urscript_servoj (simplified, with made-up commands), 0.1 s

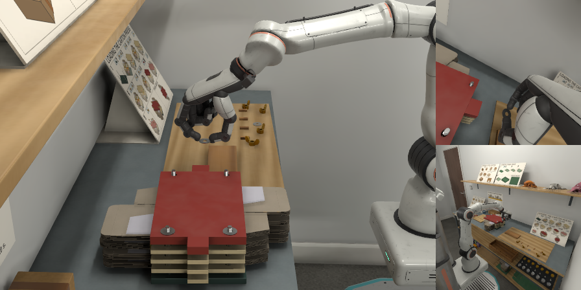R joints -7 0 100 -34 52 19, 653 34 146, 3 -2 -100, 96 -27 4, 9, tips 24 43 155, 26 85 157, 9 63 94, -14 59 84, -31 58 76. Torso joints 273. Base. Camera 622 1372 759, 0 -91 -42, -100 0 1
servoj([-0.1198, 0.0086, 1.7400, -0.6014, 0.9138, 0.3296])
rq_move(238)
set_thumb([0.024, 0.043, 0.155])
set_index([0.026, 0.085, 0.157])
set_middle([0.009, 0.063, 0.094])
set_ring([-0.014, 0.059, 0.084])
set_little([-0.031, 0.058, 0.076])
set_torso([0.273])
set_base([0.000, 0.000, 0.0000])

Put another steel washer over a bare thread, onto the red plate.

servoj([-0.1806, 0.0935, 1.6459, -0.5991, 0.9140, 0.3478])
rq_move(255)
set_thumb([0.025, 0.047, 0.153])
set_index([0.026, 0.081, 0.155])
set_middle([0.009, 0.063, 0.095])
set_ring([-0.014, 0.059, 0.085])
set_little([-0.030, 0.058, 0.076])
set_base([0.000, 0.000, -0.0002])
